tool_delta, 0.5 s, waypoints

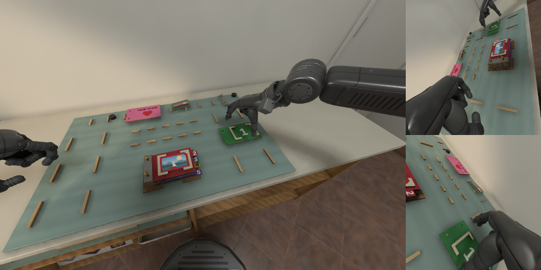R 135 337 347, -1 100 0, -66 -1 75, 96, tips 15 -10 124, 24 104 125, 6 105 125, -10 40 66, -22 39 59. L -358 274 133, 0 100 0, -57 0 -82, 18, tips 17 -24 107, 17 -70 108, 6 -43 74, -10 -40 66, -21 -39 59. Base. Head 0 36. Camera 421, 0 75 66, 100 0 0

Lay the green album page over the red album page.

R477504526501499553500t500500500i500500501m500500500r500500500l500500499 L500499500500500500501t500500500i500499501m500500500r500500500l500500500 B500500500
